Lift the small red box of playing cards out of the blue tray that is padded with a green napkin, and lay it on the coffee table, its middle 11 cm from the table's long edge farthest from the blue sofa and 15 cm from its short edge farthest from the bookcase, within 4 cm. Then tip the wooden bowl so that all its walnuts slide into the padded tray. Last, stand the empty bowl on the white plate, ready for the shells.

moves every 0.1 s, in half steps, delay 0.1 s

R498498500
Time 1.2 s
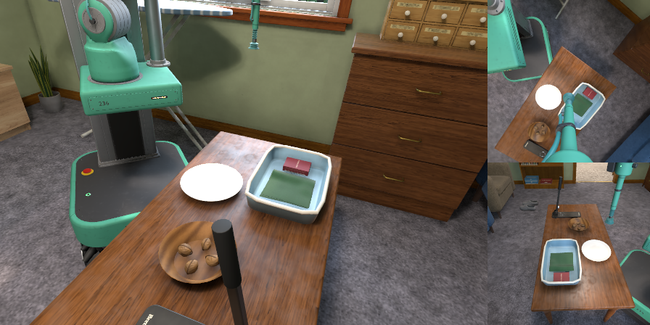C533 R510552483500600500591500542040e419445496

R504504497
R511514494
R523532490
R539552488
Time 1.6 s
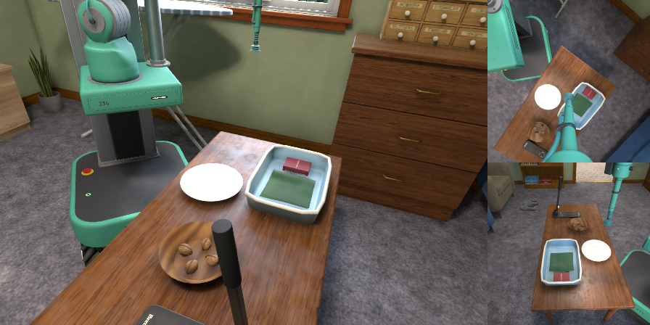C533 R512554482500600500591500542040e421446495

R552568483
R558576481
R561580478
R561580478
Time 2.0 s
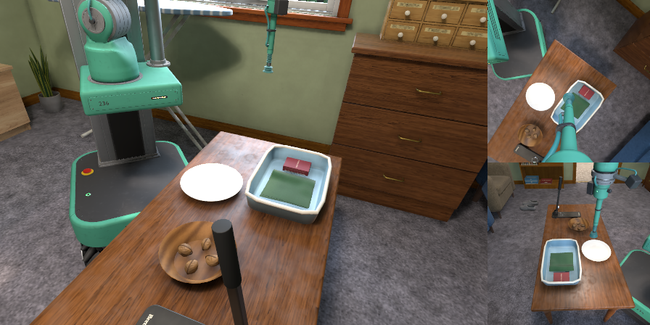C533 R523570479499600500591501542040e435452493

R561580478
R561580478
R559582478
R558584481
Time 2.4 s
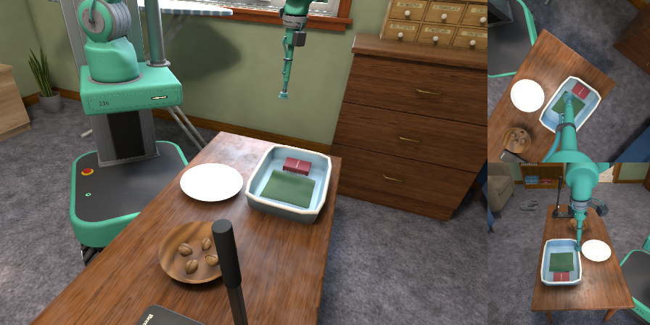C533 R537588474498600500591501542040e453463489

R554586481
R548588484
R542592485
R537596488
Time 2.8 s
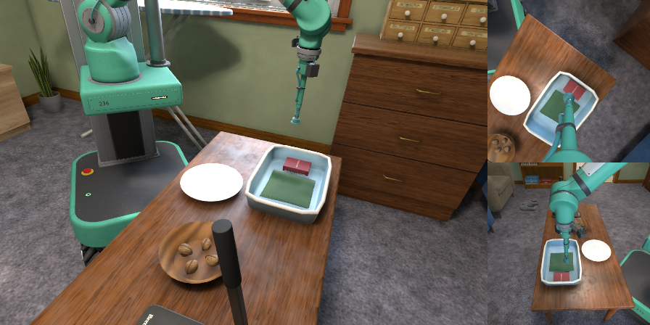C533 R549608471498600500591501542040e468478486

R527592490
R517586493
R510566496
R504544499
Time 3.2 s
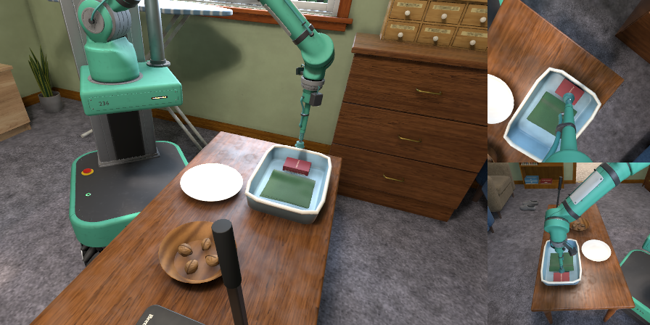C533 R554628469499600500591501542040e478493483

R500520500
R498506500
hold
hold
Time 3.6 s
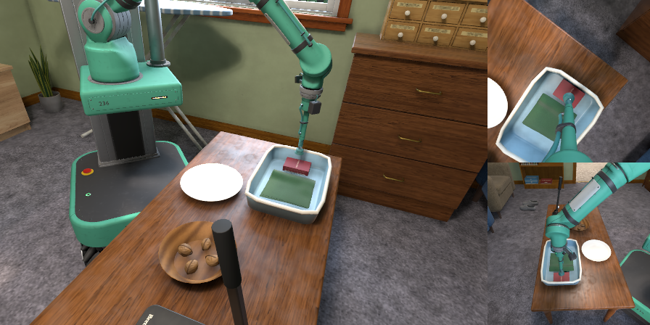C533 R554633469500600500591500542040e479497483

hold
hold
R498496500
R498494500
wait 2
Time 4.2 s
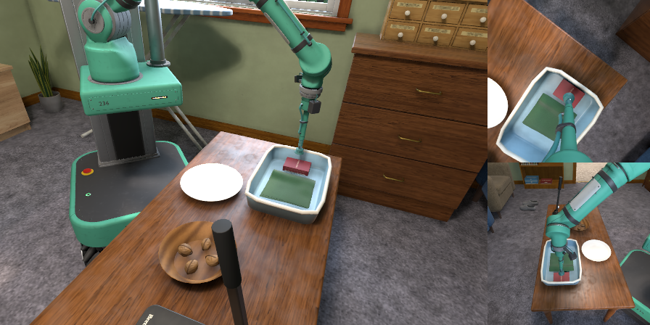C533 R554632469500600500591500542040e479497483

R498500498
R498506498
R500514498
R500528498
R500540498
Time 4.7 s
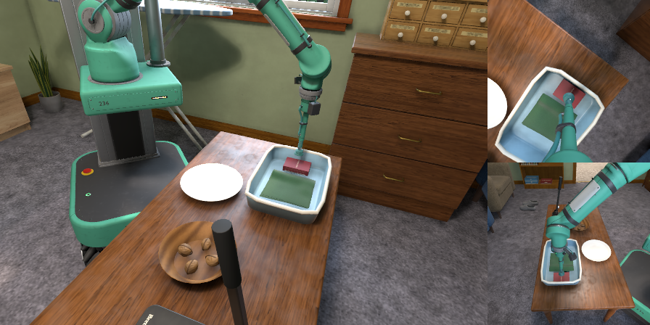C533 R554634469500600500591500542040e480498483

R500538498
R500528498
R500520498
R500514498
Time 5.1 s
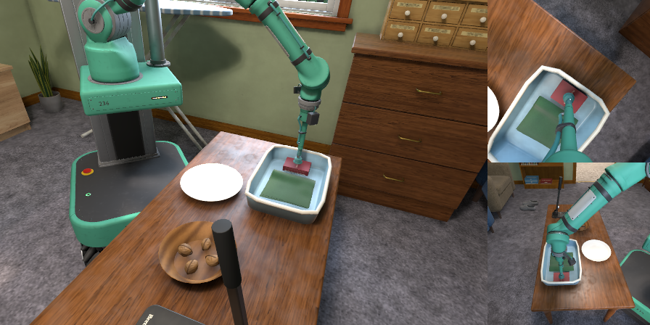C533 R554642468500600500591500542040e482504482

R498508500
R498502500
hold
R498498500500500500460
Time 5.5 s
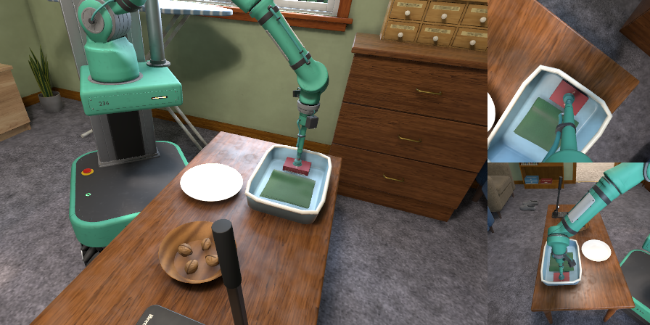C533 R554645468500600500591500542040e483505482

hold
hold
hold
hold
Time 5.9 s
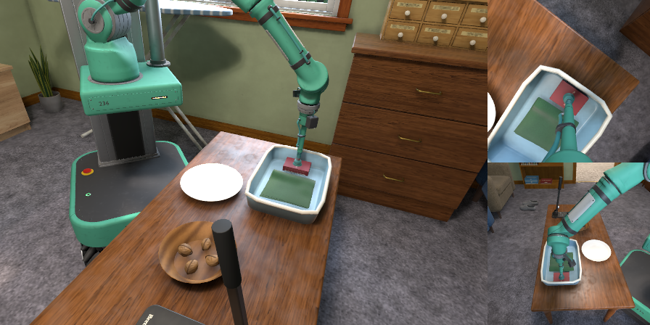C533 R554645468500600500591500542000e483505482

hold
hold
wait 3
R502498498
hold
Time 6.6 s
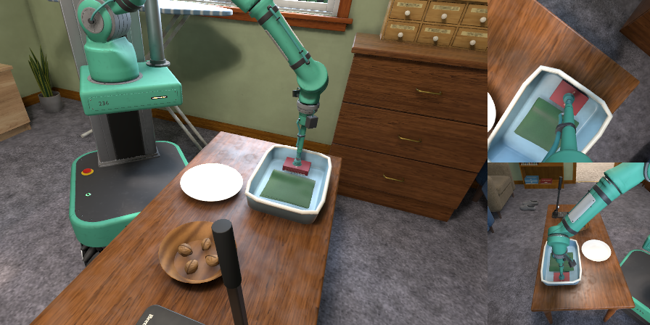C533 R554645468500600500591500542000e483505482

hold
hold
R500488500
R500472500
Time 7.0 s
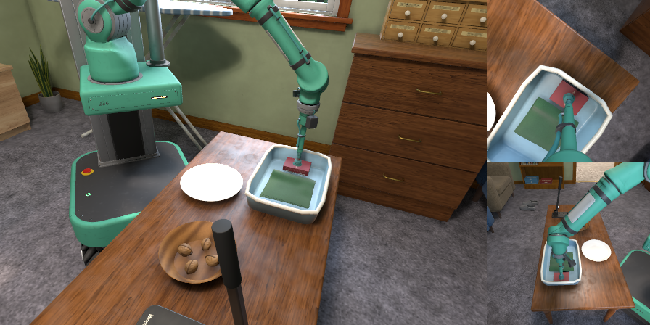C533 R554644468500600500591500542000e483505482

R502448500
R498428500
R487412504
R472412513
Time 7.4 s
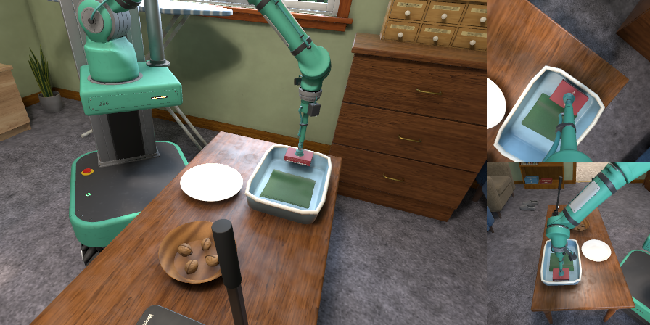C533 R554632468501600500591500542000e480498483

R445432525
R422460533
R409482539
R407494541
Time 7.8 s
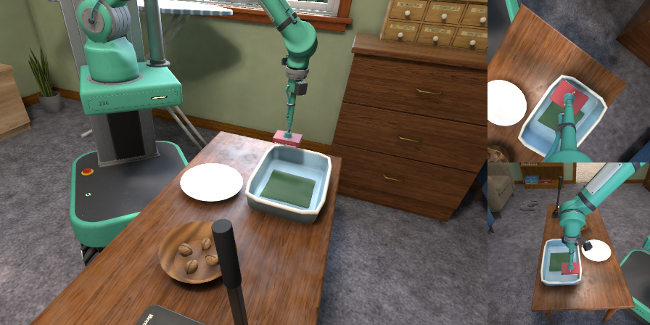C533 R541619474501600500591499542000e469482486

R407500541
R407500539
R405498540
R405500540
